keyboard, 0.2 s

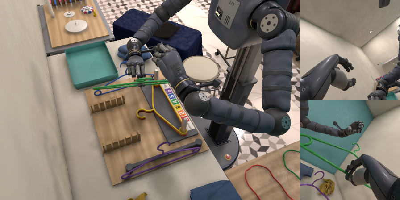R -38 763 724, 8 59 -80, 6 -81 -59, 3, tips 15 38 125, 24 55 126, 6 57 125, -10 43 56, -22 41 51. L 38 546 644, -45 44 78, 23 90 -37, 26, tips 15 -26 124, 24 -67 126, 7 -67 125, -10 -40 66, -22 -39 59. Base. Camera 1111, 0 77 64, 100 0 0

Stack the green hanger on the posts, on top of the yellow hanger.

R> a5 f5 w5 i9 j1 x2
